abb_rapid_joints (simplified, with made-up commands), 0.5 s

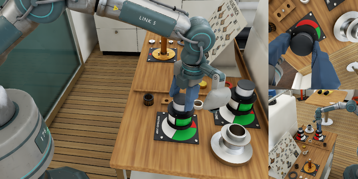R joints 13 49 65 0 66 147, 705 -160 136, 0 0 -100, 33 -94 0, 61. Torso joints 182. Camera 473 -624 634, 10 76 -64, 98 -19 -7
MoveAbsJ [13.4,49.2,64.9,0.1,65.9,147.3], v10, fine, tool0;
g_MoveTo 60.9;
Set_torso [182.2];

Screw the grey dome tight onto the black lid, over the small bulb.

MoveAbsJ [13.4,46.9,63.9,-0.4,68.7,147.6], v80, fine, tool0;
g_MoveTo 75.0;
